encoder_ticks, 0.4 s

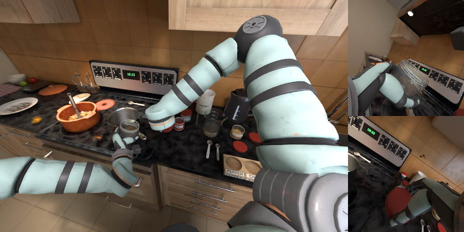R joints 123 56 -127 125 -145 91 -53, 468 -232 199, 28 0 -96, 57 -80 17, 68, tips 13 -3 105, 18 78 106, 2 78 105. L joints 92 23 -105 109 29 -111 -133, 490 -85 208, 63 -74 -23, -77 -58 -26, 52, tips 13 -6 104, 17 -72 104, 3 -70 107. Torso joints 349. Base. Camera 87 -45 578, 67 -41 -62, -51 -86 2
3443,2681,600,3471,396,3087,1447,68,13,-3,105,18,78,106,2,78,105,3092,2306,852,3286,2376,783,533,52,13,-6,104,17,-72,104,3,-70,107,349,0,0,2048

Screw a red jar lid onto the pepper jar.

3517,2780,658,3521,403,2879,1273,53,14,40,102,17,48,102,3,61,103,3092,2306,852,3287,2377,784,533,37,17,-49,92,17,-45,100,4,-46,99,349,0,0,2048
